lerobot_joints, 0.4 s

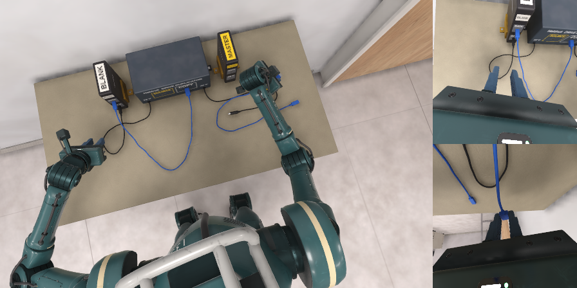R joints 33 17 -19 85 -13 -107 76, 544 -351 111, 19 -57 -80, 95 32 0, 17. L joints 19 59 -19 125 51 -79 28, 461 290 187, 54 -12 -83, -21 -98 0, 26. Torso joints 447. Base. Camera 216 -47 1054, 16 -4 -99, -26 -97 -1
{"right_j1.pos": 33.3, "right_j2.pos": 16.7, "right_j3.pos": -19.1, "right_j4.pos": 85.1, "right_j5.pos": -13.4, "right_j6.pos": -106.8, "right_j7.pos": 75.8, "right_grip.pos": 15, "left_j1.pos": 18.9, "left_j2.pos": 58.8, "left_j3.pos": -18.5, "left_j4.pos": 125.1, "left_j5.pos": 51.1, "left_j6.pos": -79.1, "left_j7.pos": 27.9, "left_grip.pos": 23, "t1.pos": 446.6, "forward.pos": 0.0, "left.pos": 0.0, "turn_left.pos": 0.0}

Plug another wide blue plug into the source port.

{"right_j1.pos": 33.4, "right_j2.pos": 13.6, "right_j3.pos": -27.3, "right_j4.pos": 96.1, "right_j5.pos": -11.6, "right_j6.pos": -111.5, "right_j7.pos": 70.1, "right_grip.pos": 0, "left_j1.pos": 19.0, "left_j2.pos": 58.9, "left_j3.pos": -18.5, "left_j4.pos": 125.2, "left_j5.pos": 51.2, "left_j6.pos": -79.2, "left_j7.pos": 28.0, "left_grip.pos": 23, "t1.pos": 445.8, "forward.pos": 0.0, "left.pos": 0.0, "turn_left.pos": 0.0}
